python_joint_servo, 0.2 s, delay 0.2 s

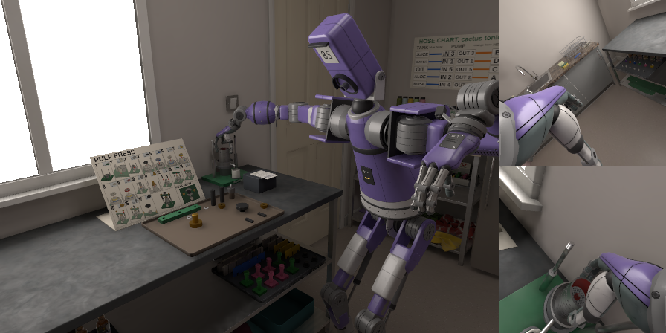R joints 125 110 -100 67 77 -52 17, 251 -789 151, 0 0 -100, 56 -83 0, 66, tips 15 6 124, 24 87 125, 6 87 125, -10 41 64. L joints 114 114 -59 122 96 -78 17, 329 452 321, 0 0 -100, -100 -9 0, 96, tips 15 12 123, 21 -106 124, 4 -106 125, -13 -107 122. Torso joints 432. Base. Camera 980 881 611, -44 -85 -29, -88 47 -3
right.servo_j([2.185, 1.918, -1.738, 1.176, 1.341, -0.915, 0.305])
right.gripper.move(0.066)
right.move_thumb(0.015, 0.006, 0.124)
right.move_index(0.024, 0.087, 0.125)
right.move_middle(0.006, 0.087, 0.125)
right.move_ring(-0.010, 0.041, 0.064)
left.servo_j([1.987, 1.982, -1.036, 2.137, 1.684, -1.362, 0.288])
left.gripper.move(0.096)
left.move_thumb(0.015, 0.012, 0.123)
left.move_index(0.021, -0.106, 0.124)
left.move_middle(0.004, -0.106, 0.125)
left.move_ring(-0.013, -0.107, 0.122)
torso.move(0.432)
base.move(0.000, 0.000, 0.000)

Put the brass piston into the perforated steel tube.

right.servo_j([2.171, 1.911, -1.530, 1.198, 1.284, -1.100, 0.282])
right.move_index(0.023, 0.087, 0.125)
right.move_ring(-0.010, 0.040, 0.065)
left.servo_j([1.985, 1.982, -1.039, 2.138, 1.682, -1.360, 0.288])
torso.move(0.433)
